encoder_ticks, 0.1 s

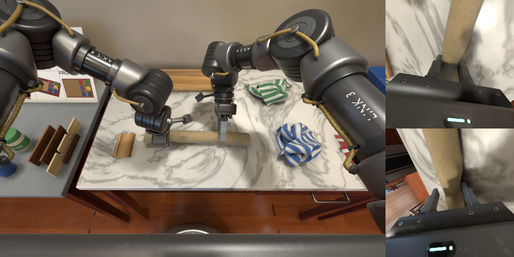R joints 95 -4 -134 61 -72 59 -122, 480 -104 855, -61 1 -79, 79 -1 -61, 54. L joints 99 9 -119 118 -67 -24 107, 479 98 852, 34 -1 -94, -94 1 -34, 37. Torso joints 707. Base. Head 0 54. Camera 123 0 1392, 58 0 -81, 0 -100 0
3133,2005,519,2747,1226,2723,658,54,3178,2151,694,3395,1287,1779,3263,37,707,0,0,2048,2049,2667

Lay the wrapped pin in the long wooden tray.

3144,2017,539,2769,1225,2696,670,66,3178,2151,694,3396,1286,1779,3266,33,707,0,0,2048,2050,2667
